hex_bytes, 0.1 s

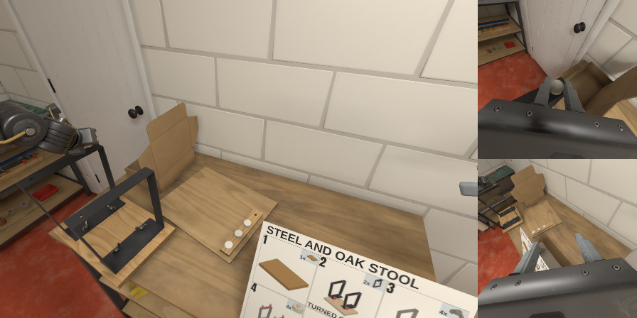R 391 253 280, -47 57 67, 82 0 57, 70. L -501 413 643, -26 57 78, 95 0 31, 25. Base. Camera 724, 0 60 80, 100 0 0

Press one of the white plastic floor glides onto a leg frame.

8008008008008008005DA7F77FD819800800800FF1800800800
